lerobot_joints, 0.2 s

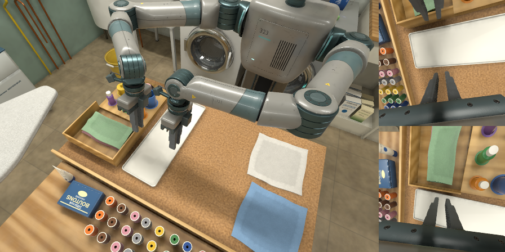R joints 92 54 -88 107 -97 85 -41, 636 -316 916, 21 2 -98, -98 -7 -21, 20. L joints 97 -4 -95 80 86 -86 -1, 622 -152 918, 21 1 -98, -98 -8 -21, 20. Torso joints 623. Base. Camera 920 86 1585, -49 -29 -82, -53 85 2
{"right_j1.pos": 92.4, "right_j2.pos": 54.0, "right_j3.pos": -88.0, "right_j4.pos": 106.5, "right_j5.pos": -96.6, "right_j6.pos": 85.2, "right_j7.pos": -41.5, "right_grip.pos": 16, "left_j1.pos": 97.5, "left_j2.pos": -4.1, "left_j3.pos": -94.7, "left_j4.pos": 79.7, "left_j5.pos": 86.1, "left_j6.pos": -85.6, "left_j7.pos": -1.4, "left_grip.pos": 16, "t1.pos": 623.2, "forward.pos": 0.0, "left.pos": 0.0, "turn_left.pos": 0.0}

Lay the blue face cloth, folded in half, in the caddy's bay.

{"right_j1.pos": 92.4, "right_j2.pos": 53.2, "right_j3.pos": -88.0, "right_j4.pos": 106.6, "right_j5.pos": -96.7, "right_j6.pos": 85.3, "right_j7.pos": -40.7, "right_grip.pos": 39, "left_j1.pos": 97.5, "left_j2.pos": -3.2, "left_j3.pos": -94.7, "left_j4.pos": 80.5, "left_j5.pos": 86.1, "left_j6.pos": -85.6, "left_j7.pos": -1.4, "left_grip.pos": 39, "t1.pos": 623.2, "forward.pos": 0.0, "left.pos": -0.3, "turn_left.pos": 0.0}
